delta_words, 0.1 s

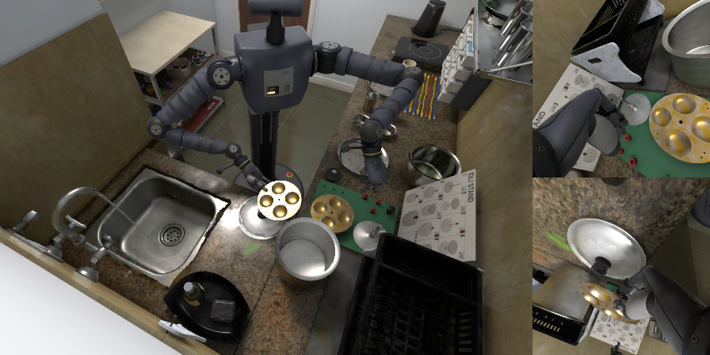R 8 929 604, 69 -16 -71, 17 98 -5, 0, tips 15 41 124, 21 52 125, 4 51 124, -12 50 121, -28 51 109. L 379 823 545, 0 100 0, -35 0 94, 0, tips 21 -44 80, 18 -48 125, 6 -44 75, -10 -40 66, -22 -39 60. Base. Camera 1028, 1 81 59, 100 -1 0

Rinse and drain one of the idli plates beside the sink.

R left 54 down 1 near 11 tipaway 1 cw 7 tipright 4t501539476i497476486m501492496r500497498l500500500 L right 0t500500500i500499500m500499499r500500500l500500500 B500500500
